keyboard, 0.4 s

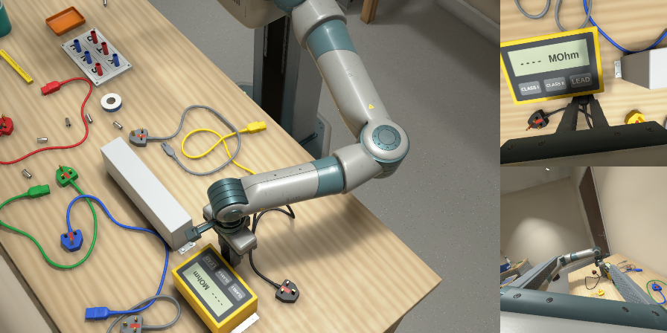R -190 867 1084, 48 16 -86, -82 44 -37, 128. L -26 1313 619, 1 100 1, -63 0 78, 24. Camera 2156, 1 83 55, 100 -1 0

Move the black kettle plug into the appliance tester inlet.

R> d2 w1 L> d4 w1 z19
